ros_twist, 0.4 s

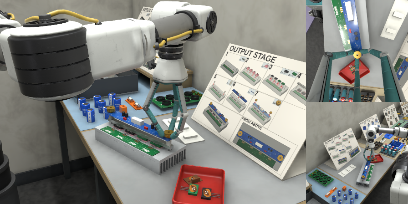R 400 -450 878, 0 0 -100, 86 -51 -1, 21, tips 0 -16 199, 17 7 199, -13 8 199. Base. Camera -59 -1003 1246, 55 75 -36, 80 -59 0

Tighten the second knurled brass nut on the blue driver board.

twist: {linear: {x: 0.000, y: 0.001, z: 0.000}, angular: {x: -0.03, y: 0.00, z: -2.10}}
gripper: {position: 0.006}
thumb: {thumb_x: 0.000, thumb_y: 0.000, thumb_z: 0.000}
index: {index_x: 0.000, index_y: 0.000, index_z: 0.000}
middle: {middle_x: -0.003, middle_y: -0.002, middle_z: 0.001}
cmd_vel: {linear: {x: 0.000, y: 0.000}, angular: {z: 0.000}}
